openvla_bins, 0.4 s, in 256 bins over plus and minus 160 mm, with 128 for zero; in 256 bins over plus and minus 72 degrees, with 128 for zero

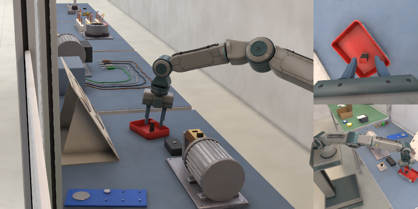R -11 66 1963, -16 91 37, 99 16 5, 44. Base. Camera 1570, 3 -95 -31

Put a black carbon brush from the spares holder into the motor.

132 108 120 128 128 128 102 128 128 128
